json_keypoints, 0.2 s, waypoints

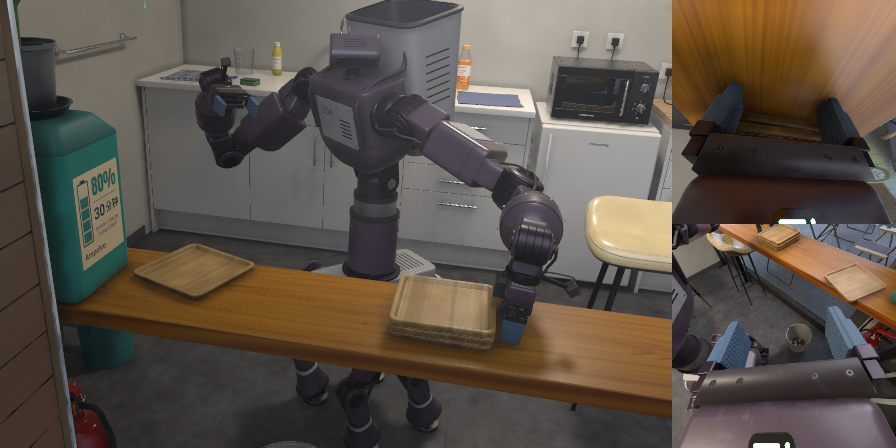R 461 -90 1165, -3 96 -29, 99 7 12, 94. L 312 845 915, 7 -8 -99, 71 71 -1, 93. Camera 1222 1596 1574, -51 -77 -38, -84 53 4
{"right": {"points": [465.3, -205.0, 1199.6, 405.0, -93.9, 1158.8, 518.0, -86.2, 1171.9]}, "left": {"points": [304.4, 853.8, 1034.8, 352.3, 884.5, 914.9, 272.1, 804.7, 915.9]}}

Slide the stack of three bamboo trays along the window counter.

{"right": {"points": [465.3, -205.0, 1199.7, 404.9, -93.9, 1158.9, 517.9, -86.2, 1172.1]}, "left": {"points": [315.8, 843.5, 1036.8, 363.7, 873.9, 916.8, 283.5, 794.1, 917.9]}}
